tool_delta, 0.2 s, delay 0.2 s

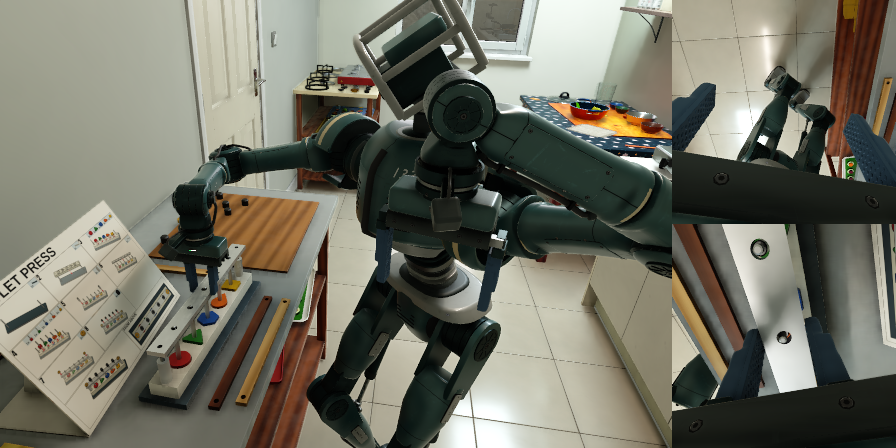R -273 605 841, 0 100 -1, -98 0 20, 36. L 121 316 455, 0 100 0, -90 0 43, 110. Base. Camera 740, 1 47 88, 100 -3 0

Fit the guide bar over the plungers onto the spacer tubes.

R500499509500500500464 L500500500
